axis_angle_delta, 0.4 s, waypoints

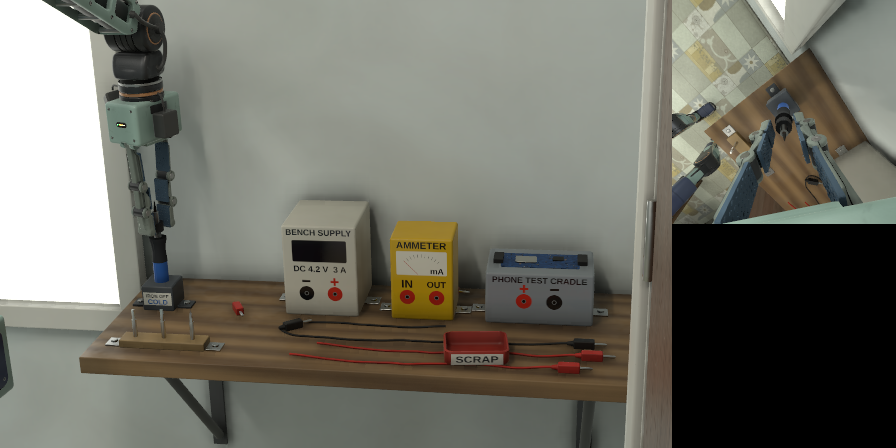R 672 17 142, 1 -1 -100, 96 -28 2, 30. Base. Camera -754 -712 664, 90 28 -33, 29 -96 -4

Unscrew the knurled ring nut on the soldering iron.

position: 0.0 0.0 0.0; rotation: 0.00 0.00 -1.00 22.6; gripper: 1.2
base: 0.0 0.0 0.0
